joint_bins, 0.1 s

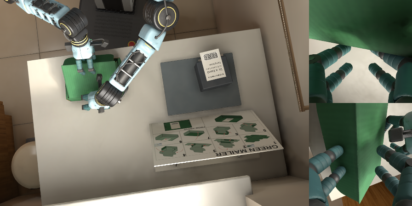R joints 27 3 -56 103 8 -100 47, 432 42 958, 37 7 -93, 91 17 38, 47, tips 18 -32 131, 19 31 131, -19 32 131, -19 -32 131. L joints 49 16 -61 56 68 -64 -52, 563 59 859, 8 -39 -92, -16 90 -40, 26, tips 19 21 131, 19 -22 131, -19 -21 131, -19 21 131. Torso joints 811. Base. Camera 685 307 2134, -12 -1 -99, -10 99 0

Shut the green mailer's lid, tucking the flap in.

128 129 126 127 128 130 131 107 128 128 128 128 128 128 128 128 128 128 128 128 128 128 128 128 128 128 128 60 128 128 128 128 128 128 128 128 128 128 128 128 128 128 128 128
